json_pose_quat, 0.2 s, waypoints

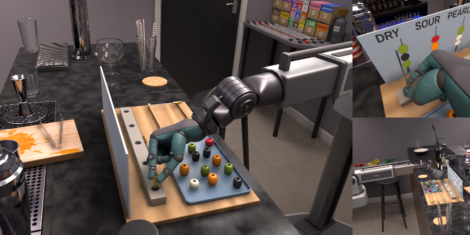R 859 -54 63, 58 40 -71, 52 -85 -6, 0, tips 15 39 122, 17 57 121, 7 34 76, -8 29 69, -17 30 61. Base. Camera 1121 390 471, -50 -73 -47, -84 55 4
{"arm": {"position": [0.859, -0.054, 0.063], "rotation": [0.130, -0.894, -0.238, -0.357], "gripper": 0.000, "thumb": [0.015, 0.039, 0.122], "index": [0.017, 0.057, 0.121], "middle": [0.007, 0.034, 0.076], "ring": [-0.008, 0.029, 0.069], "little": [-0.017, 0.030, 0.061]}, "base": [0.000, 0.000, 0.000]}

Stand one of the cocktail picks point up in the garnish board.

{"arm": {"position": [0.858, -0.055, 0.059], "rotation": [0.131, -0.894, -0.238, -0.356], "thumb": [0.016, 0.044, 0.120], "index": [0.017, 0.054, 0.120], "middle": [0.007, 0.034, 0.077], "ring": [-0.009, 0.029, 0.068], "little": [-0.016, 0.031, 0.062]}}
